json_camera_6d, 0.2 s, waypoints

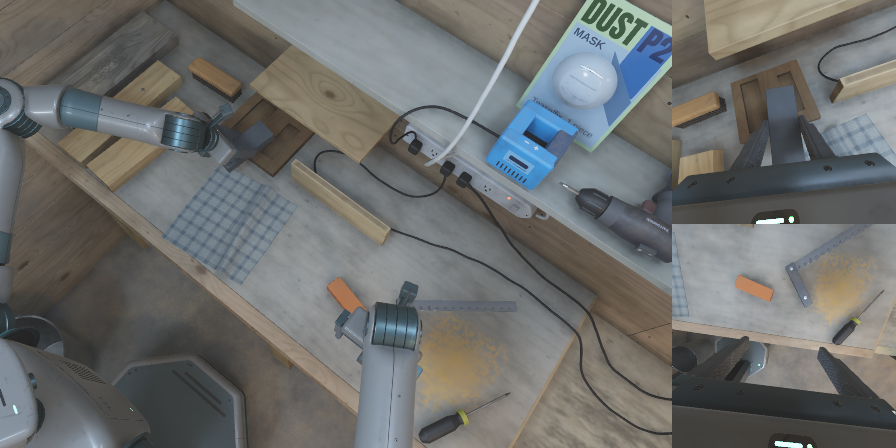R 65 249 944, -6 38 92, 79 58 -19, 128. L -235 -203 1260, 31 -6 95, 67 72 -17, 55. Base. Camera 1193, 6 -38 -92
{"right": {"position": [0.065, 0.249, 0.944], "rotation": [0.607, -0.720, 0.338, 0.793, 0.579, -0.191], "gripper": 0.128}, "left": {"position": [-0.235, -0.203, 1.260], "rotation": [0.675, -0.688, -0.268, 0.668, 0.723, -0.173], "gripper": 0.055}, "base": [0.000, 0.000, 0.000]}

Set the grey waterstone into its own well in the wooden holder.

{"right": {"position": [0.065, 0.250, 0.944], "rotation": [0.607, -0.720, 0.337, 0.793, 0.579, -0.191], "gripper": 0.128}, "left": {"position": [-0.245, -0.268, 1.288], "rotation": [0.609, -0.752, -0.254, 0.752, 0.649, -0.120], "gripper": 0.045}, "base": [0.000, 0.000, 0.000]}
